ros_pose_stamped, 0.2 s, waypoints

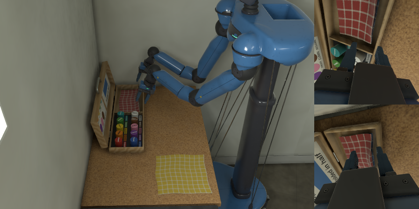R 552 -391 922, 36 0 -93, -93 0 -36, 44. L 551 -172 921, 36 0 -93, -93 0 -36, 44. Base. Camera 513 1513 2154, -3 -80 -60, -100 3 1
right_pose: {position: {x: 0.5521, y: -0.3905, z: 0.9218}, orientation: {x: -0.695, y: 0.695, z: -0.129, w: 0.128}}
right_gripper: {position: 0.0442}
left_pose: {position: {x: 0.5514, y: -0.1724, z: 0.9214}, orientation: {x: -0.695, y: 0.695, z: -0.130, w: 0.129}}
left_gripper: {position: 0.0442}
base: {forward: 0.0000, left: 0.0000, turn_left: 0.000}

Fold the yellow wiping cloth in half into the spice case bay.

right_pose: {position: {x: 0.5500, y: -0.3906, z: 0.9264}, orientation: {x: -0.697, y: 0.696, z: -0.122, w: 0.122}}
left_pose: {position: {x: 0.5495, y: -0.1725, z: 0.9264}, orientation: {x: -0.697, y: 0.696, z: -0.123, w: 0.124}}
